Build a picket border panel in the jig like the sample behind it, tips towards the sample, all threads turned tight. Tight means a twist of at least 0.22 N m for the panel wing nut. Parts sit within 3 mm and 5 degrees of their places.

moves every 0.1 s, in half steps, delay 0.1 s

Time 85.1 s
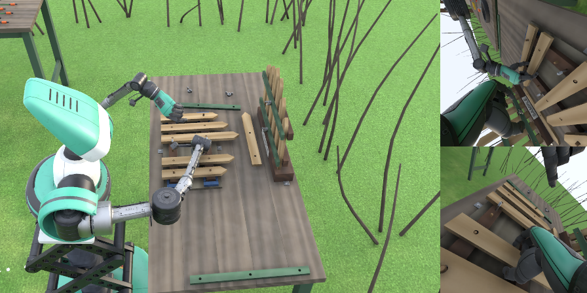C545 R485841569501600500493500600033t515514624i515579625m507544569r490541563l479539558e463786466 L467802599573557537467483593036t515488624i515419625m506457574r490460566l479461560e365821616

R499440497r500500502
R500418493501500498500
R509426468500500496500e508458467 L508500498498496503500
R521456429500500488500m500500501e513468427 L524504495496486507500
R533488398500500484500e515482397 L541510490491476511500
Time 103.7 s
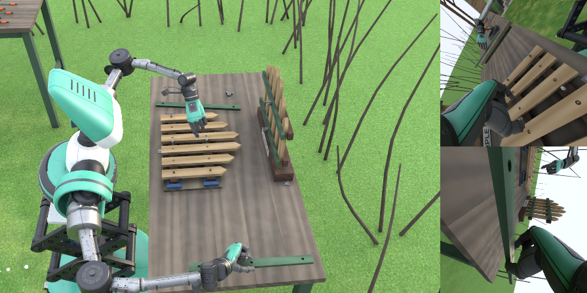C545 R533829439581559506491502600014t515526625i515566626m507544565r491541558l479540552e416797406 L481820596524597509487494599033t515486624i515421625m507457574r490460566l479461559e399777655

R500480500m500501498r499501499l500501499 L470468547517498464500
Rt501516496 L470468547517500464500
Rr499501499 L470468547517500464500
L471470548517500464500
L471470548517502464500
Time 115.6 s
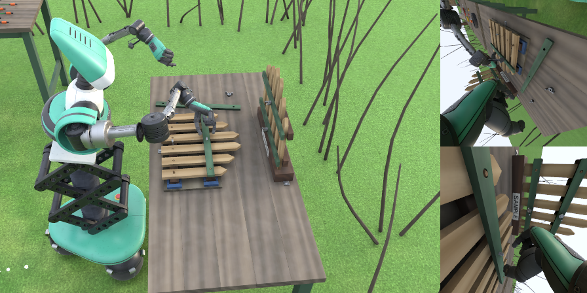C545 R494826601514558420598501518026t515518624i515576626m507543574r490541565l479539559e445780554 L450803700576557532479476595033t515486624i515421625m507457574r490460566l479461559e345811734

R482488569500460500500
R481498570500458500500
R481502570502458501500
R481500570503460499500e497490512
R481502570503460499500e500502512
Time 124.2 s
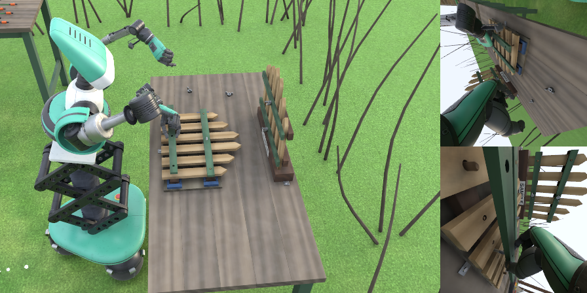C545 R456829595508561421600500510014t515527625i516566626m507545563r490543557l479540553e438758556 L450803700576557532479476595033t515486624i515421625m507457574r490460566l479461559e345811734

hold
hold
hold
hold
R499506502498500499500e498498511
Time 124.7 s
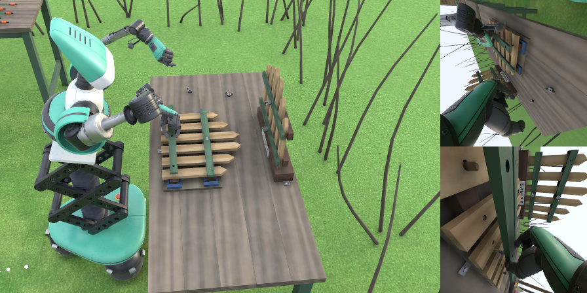C545 R456829595508561421600500510014t515527625i516566626m507545563r490543556l479540554e438758556 L450803700576557532479476595033t515486624i515421625m507457574r490460566l479461559e345811734

R499514502496502500500e497496521
R500520500e495492520
R500520500e496496519
R500520500e499500513
R500520500
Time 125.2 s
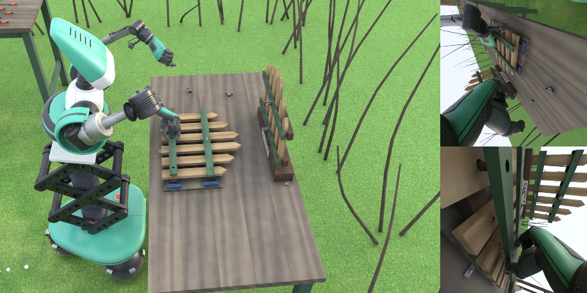C545 R456833595507559420600500509014t515527625i516566626m507545563r490543556l479540554e437757560 L450803700576557532479476595033t515486624i515421625m507457574r490460566l479461559e346811734

R500522500
R500522500
R500516500
hold
hold
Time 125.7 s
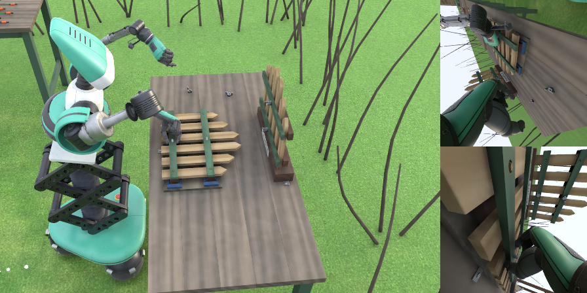C545 R457837595507559420600500509014t514527625i515566626m507545563r490543556l479540554e438759562 L450803700576557532479476595033t515486624i515421625m507457574r490460566l479461559e345811734

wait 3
L502500501497498501500
L503504502493494503500e504506500
L505508503489488507500e513508501
L507510504482482510500e518510501
L510512503478478513500e520510502
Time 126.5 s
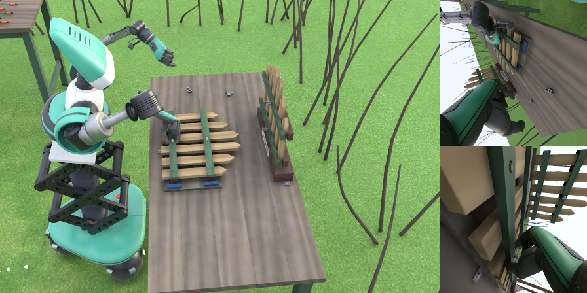C545 R457837595507559420600500509014t514527624i515566626m507545563r490543556l479540554e438760562 L450804701573560532476479595033t515486624i515421625m507457574r490460566l479461559e346811734

L511514504475474515500e527512502
L514516504471470518500e531514502
L517518503468466518500e532514501
L521518501465462519500e537510501
L522518499466460522500e538508502
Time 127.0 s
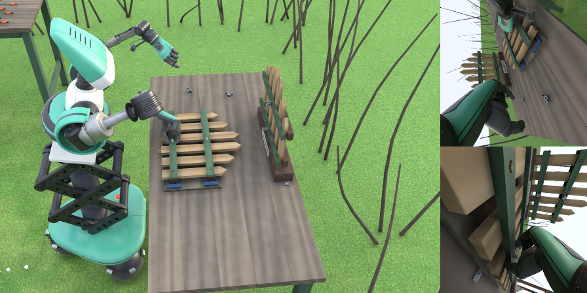C545 R457837595507559420600500509014t514527624i515566626m507545563r490543556l479540554e438760562 L452808702556577532456495589033t515486624i515421625m507457574r490460566l479461559e353814735

L523518497465456523500e543506502
L526514495466454522500e544502501
L526514495466450522500e544500501
L526512495469450521500e544496501
L528510496472448520500e544492501
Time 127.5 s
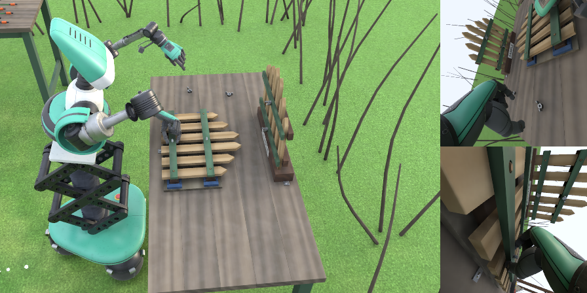C545 R457837595507559420600500509014t514527624i515566626m507545563r490543556l479540554e438760562 L457813700528593523425507566033t515486624i515421625m507457574r490460566l479461559e364815735

L528506496475448518500e542488500
L527504498477448514500e538486499
L526502499479450511500e533486499
L526502504483452509500e531484500
L523498504487454506500e526482499
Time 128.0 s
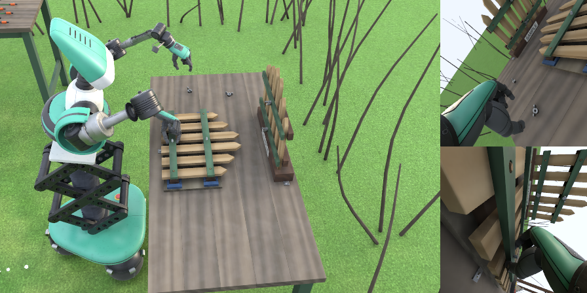C545 R457838595507559420600500509014t514527624i515566626m507545563r490543556l479540554e438760562 L463816699506599509403503526033t515486624i515421625m507457574r490460566l479461559e374812735

L519498507490458506500e521482501
L516496507491464504500e516482500
L514498508492472502500e511484502
L510496506496478500500e509490501
L507498504498486499500e507494500
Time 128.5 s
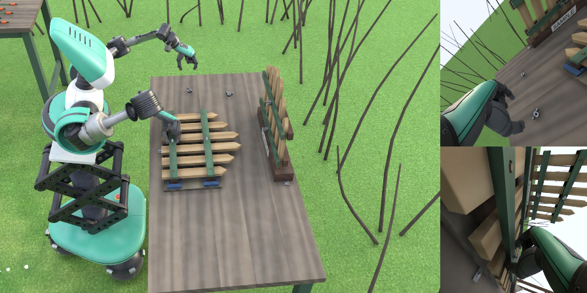C545 R457837595507559420600500509014t514527624i515566626m507545563r490543556l479540554e438760562 L468815701499600501400499492033t515486624i515421625m507457574r490460566l479461559e379808735

L504498500498492499500e503498499
hold
hold
hold
hold
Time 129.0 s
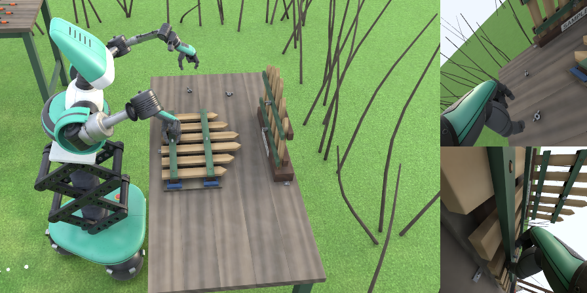C545 R457838595507559420600500509014t514527624i515566626m507545563r490543556l479540554e438760562 L469815701500600500401500485033t515486624i515421625m507457574r490460566l479461559e380807735

L500526500t500498500i500502500
L499552497t500495500i500505500
L499580497502502501500
L500590496t500495500i500504500
L499594497t500496500i500504500
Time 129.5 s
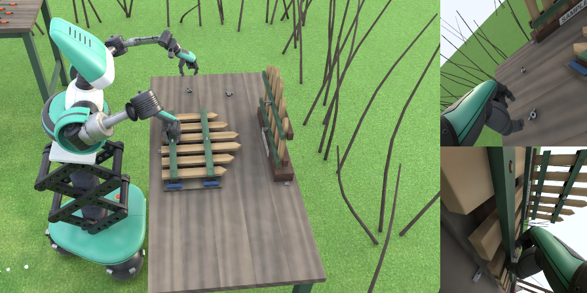C545 R457838595507559420600500509014t514527624i515566626m507545563r490543556l479540554e438760562 L469826701499600500401499485027t515482625i515425625m507457574r490460566l479461559e375807736

L500586496t500496500i500504500
L501572498t500499500i500501500
L501562498500502500500t500494499i501506499m500500499r500500499l500500499
L500546500t500499500i500501500m500500501r499500500l500501500
L500536500t500494499i500506499m500500499r500500499l500500499
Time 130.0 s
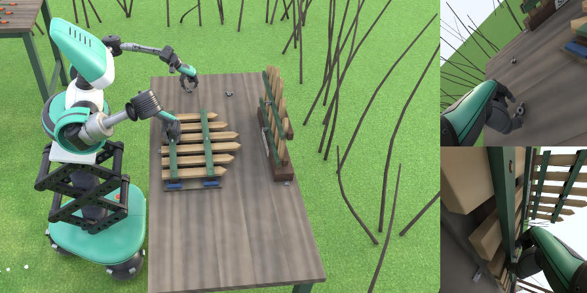C545 R457838595507559420600500509014t514527624i515566626m507545563r490543556l479540554e438760562 L469846700499600500401499486018t515476624i516431625m507457573r490460566l479461559e370808737

L500518500t499501500i499499500m500500501r500500501l500500501
hold
Li500497501
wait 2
Rt501508498i501492498l500499501 L500500500t500495500i500504500
Rt501500500i500499500l500500501
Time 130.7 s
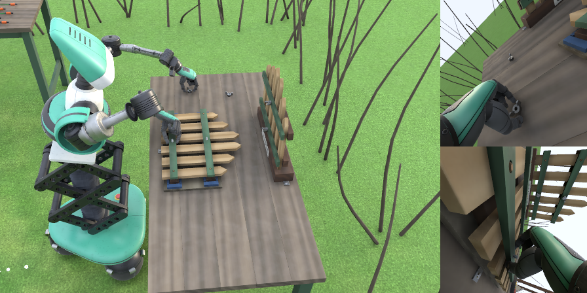C545 R457838595507559420600500509014t514527624i515566626m507545563r490543556l479540554e438760562 L469849700499600500401499486019t515477624i515430625m507457574r490460566l478461560e369808737

Rt500499500i500501500l500501500 Li499505500
Rt500499500i500501500l500501500 Lt500496500i500505500
Rt500498500i500502500 Li500505500
Rt500497500i500502500l501500500 Lt500497500i501506500
R500500500t500494500i500506500m500499504r500498504l501500501 Lt500497500i501506500
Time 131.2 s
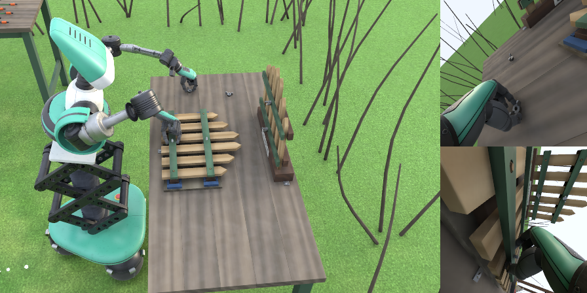C545 R457838595507559420600500509018t514524625i515569626m507545563r490543556l478540554e438760562 L469849700499600500401499486009t515470624i515436626m507457574r490460566l478461560e369808737

Rt501495500i500504500m500498507r500499504l501499503 Lt500497500i501506500
Rt501497500m500498507r500498507l500499504 Lt500499500i500504499
Rm499500506l500499504 Lt501495498i501507497m500500498r500500498l501500499
Rm499501504r500500503l500500502 Lt501490497i501511496m500500497r500500497l501500497
Rm500501503r500500502 Lt502488496i502511496m500500497
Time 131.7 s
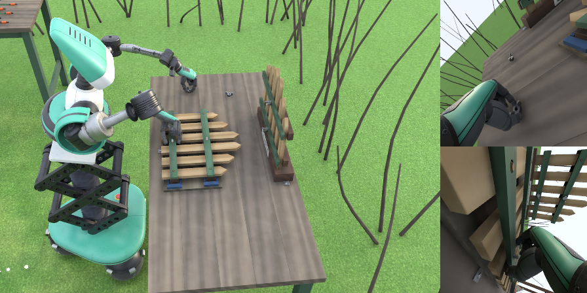C545 R457838595507559420600500509024t514519625i515574626m506543572r490541563l478539559e438760562 L469849700499600500401499486007t515470624i516440625m507457573r490460565l479461559e369808737

R498488499r500500502 L500490500t501488497m500500497r500500497l501500497
R498466499m500500501l501500501e486474492 L500470500m500500497r500500497l501500497
R502440489504500500500r500500502e468442476 L500442500m500500497r500500497
R504418474509500501500e458432445 L498418499m500500497r500500497l500500498
R509416450520500502500e450432400 L497404486m500500497r500500497l500500498
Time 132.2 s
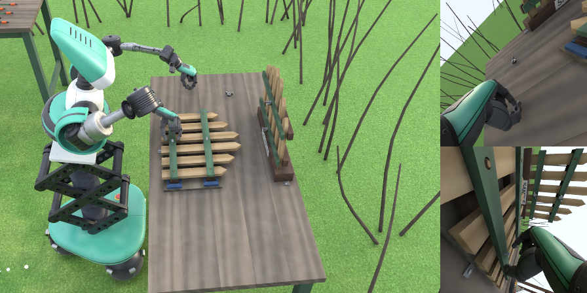C545 R457830594507561421600500509024t515519625i515574626m506543574r490541566l479539560e435755560 L469842701499600500401499486006t515469624i516440625m507456569r490460561l479461555e370808737

R512434421530500504500e449458355 L495408462500502500500
R517450401537500504500e440486323 L492430432499504502500m500500497r500499498l500499498
R517462394540500503500e431520310 L489464405499508502500
R517464396542500504500e424560311 L487490392500508500500
R518464399542500504500e421602320 L486500387500508500500t502489497m500499498r499499499l500499499
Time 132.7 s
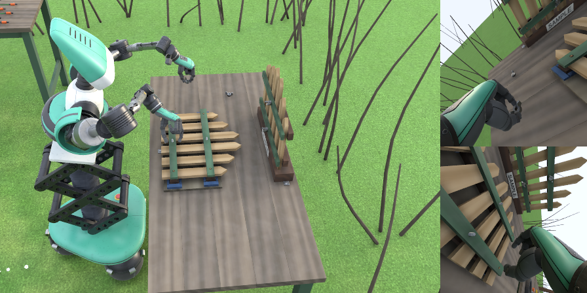C545 R460816573506581441600500510024t515519625i515574626m506543574r490541566l479539560e421747525 L467825686499600500400499490006t515469624i516440625m507456565r491459558l479460552e381812733

R518466399539500505500e417632341 L484502386500508500500
R518468395539502505500e407636375 L485500384500510500500
R517466394539502505500 L487500385500510500500r500499499l500499499
R517466396540502503500 L486500387499510502500e577502448
R516468403537500504500 L486498387499510502500e573474455
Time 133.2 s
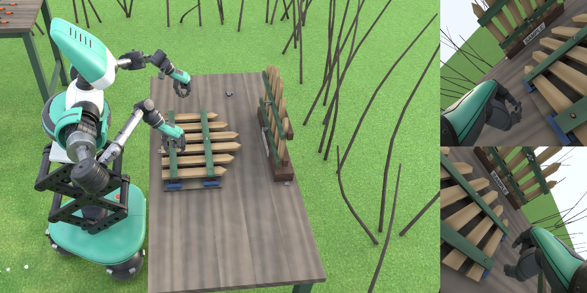C545 R464808549503596473600500509024t515519625i515574626m506543574r490541566l479539560e399776489 L463825658499600500400499498006t515469624i516440625m507455563r490458556l478458551e400820723

R514472410535500504500 L486498387500510500500e571454459
R513476424528500503500 L486500387500508500500e569444455
R511482439522500502500 L486502387500508500500e568448445
R507486460515500502500 L486498387499510502500e564450436
L484500386497510501500e561452429
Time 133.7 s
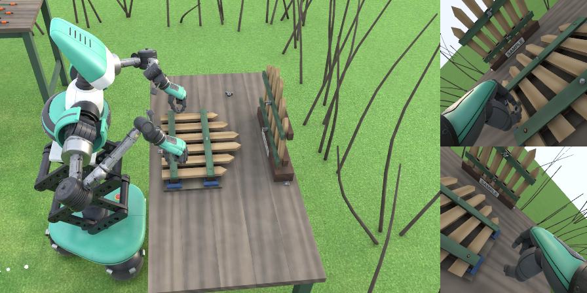C545 R467803530501600498600500509024t514519625i515574626m506543574r490541566l479539560e384793482 L460825629499600502400499505006t515469624i516440625m507455563r490458556l478458551e418809710

R500496496 L485498389498508499500e555454423
L484500390500508500500e548466415
L486498394500510500500e540460417
L487502404498508499500e529466424
L490512427498506499500e519484441
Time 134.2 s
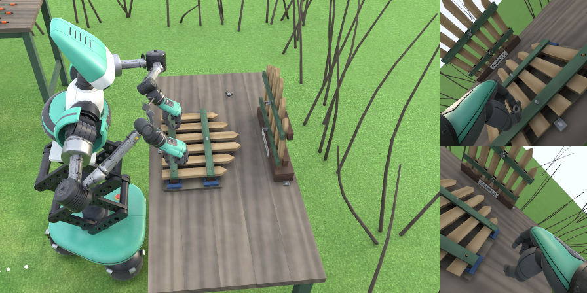C545 R467802529500600500600500509024t515519625i515574626m506543574r490541566l479539560e383794482 L456825602499600502401499513006t515469624i516440625m507455563r490458556l478458551e431799690

L493522454
L497526477
L500514493
hold
L499500502
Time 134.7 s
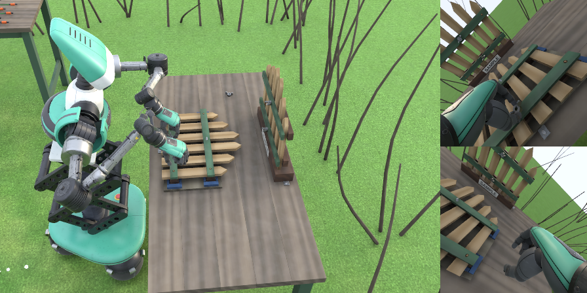C545 R467802529500600500600500509024t515519625i515574626m506543574r490541566l479539560e383794482 L455830593499600502401499515006t515469624i516440625m507455563r490458556l478458551e434798681

hold
Li501510497r500499500l501501502
hold
hold
Ll501500502
hold
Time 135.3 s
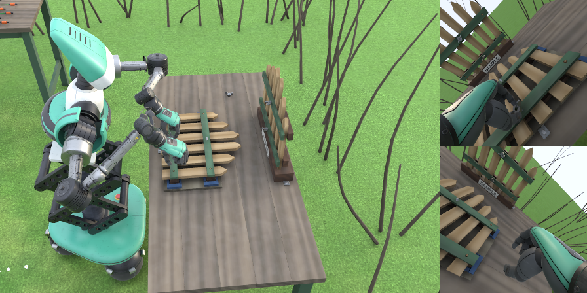C545 R467802529500600500600500509024t515519625i515574626m506543574r490541566l479539560e383794482 L455830594499600501401499515006t515468624i516440625m507455563r490457556l479459553e434798681

Ll501501502
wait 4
L503500499501500498500l500501501
L506502501
L504506500l500501501
L502512501501504498500
L500512500501516498500l501501501
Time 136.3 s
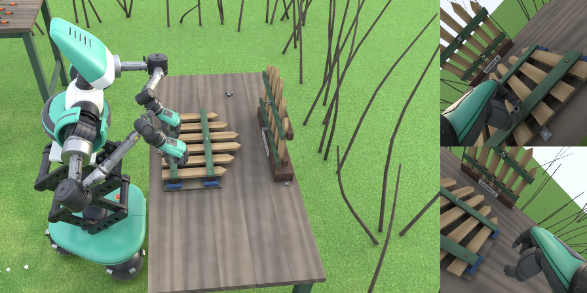C545 R467802529500600500600500509024t515519625i515574626m506543574r490541566l479539560e383794482 L455831594500600502401500515006t515468624i516440625m507455563r490457556l479461555e434798681

L500508500500530500500
L499504502500540500500
L499504502500542500500
L500502500498542499500
R500500500 L500502500500542500500
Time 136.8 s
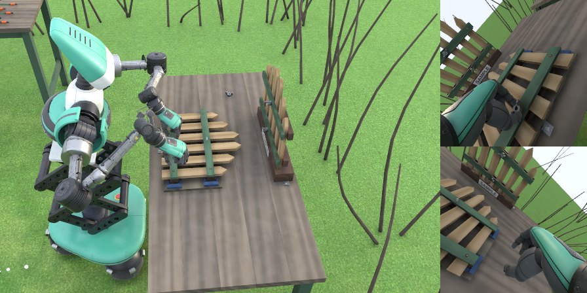C545 R467802529500600500600500509024t515519625i515574626m506543574r490541566l479539560e383794482 L455833594501600502409500542006t517468624i515440625m507455563r490457556l479462556e432800687

L500502500500542500500
L500502500500540500500e489502526
L500502500499540502500
L500502500499538502500
L500502500499526502500
